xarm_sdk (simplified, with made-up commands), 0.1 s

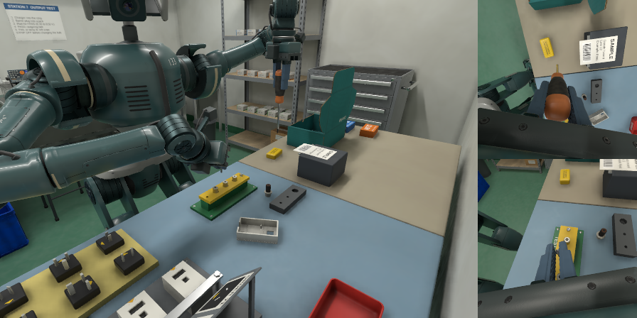R 342 16 107, -20 73 -65, 93 35 11, 8. L 331 304 270, 0 -1 -100, 94 -34 0, 29. Base. Camera 775 -405 413, -59 68 -43, 76 65 -1
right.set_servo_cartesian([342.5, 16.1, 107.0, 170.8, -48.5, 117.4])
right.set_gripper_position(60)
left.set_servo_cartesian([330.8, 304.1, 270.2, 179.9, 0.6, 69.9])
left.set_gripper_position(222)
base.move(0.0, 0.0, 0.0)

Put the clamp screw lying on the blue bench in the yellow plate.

right.set_servo_cartesian([344.8, -7.8, 105.8, 172.0, -57.1, 112.4])
right.set_gripper_position(2)
left.set_servo_cartesian([330.8, 303.9, 270.3, 179.9, 0.5, 69.9])
left.set_gripper_position(0)
base.move(-0.2, -0.1, 0.0)
